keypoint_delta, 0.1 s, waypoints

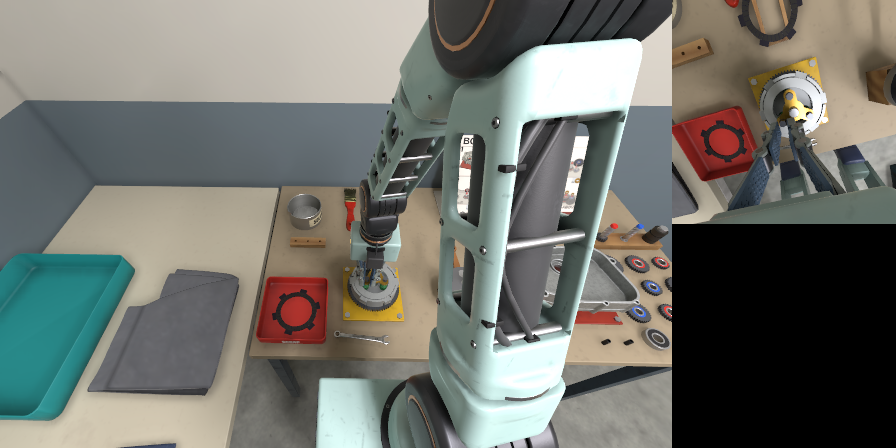R 76 630 347, 0 100 0, 100 0 -4, 14. Base. Camera 753, 0 77 63, 100 0 0

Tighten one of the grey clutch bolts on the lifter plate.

R496500502512500515486500483 B500499500
